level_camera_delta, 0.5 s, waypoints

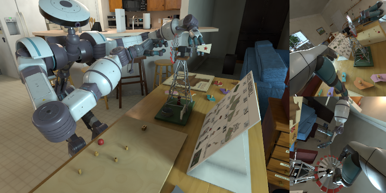R 112 157 901, 93 -5 -37, 32 -41 85, 15, tips 24 33 133, 26 83 136, 9 55 92. L 318 234 1101, 3 96 -29, -13 29 95, 119, tips 21 14 152, 30 -130 154, 6 -130 154. Camera 491, -1 44 90, 100 2 0

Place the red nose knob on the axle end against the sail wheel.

R482500509500499500501t501498502i500503503m500500503 L500500500501499500500
